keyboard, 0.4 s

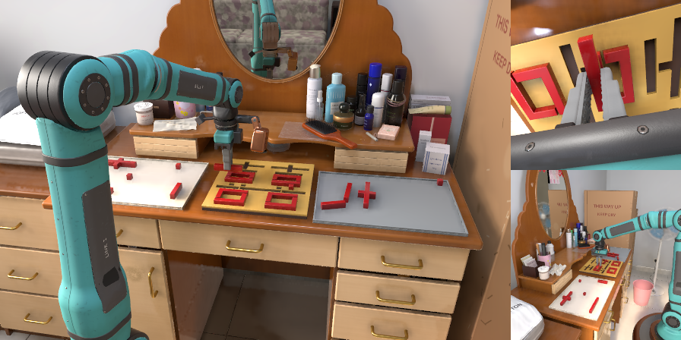R -93 619 1183, 0 100 0, 18 0 98, 13. Camera 696, -1 48 88, 100 2 0

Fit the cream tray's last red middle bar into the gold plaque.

> d91 f1 w20 x13
